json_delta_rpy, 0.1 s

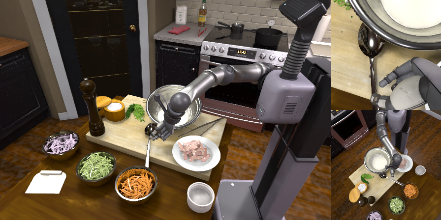R 607 187 1007, 73 33 -60, -39 -51 -76, 7, tips 13 25 104, 13 53 105, 5 36 62, -8 34 55. Camera 555 830 1613, 1 -81 -59, -100 -2 1

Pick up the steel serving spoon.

{"arm": {"position": {"x": -0.4, "y": 0.3, "z": -2.4}, "rotation": {"roll": 3.1, "pitch": 0.0, "yaw": -5.6}, "grip": 0.05}}
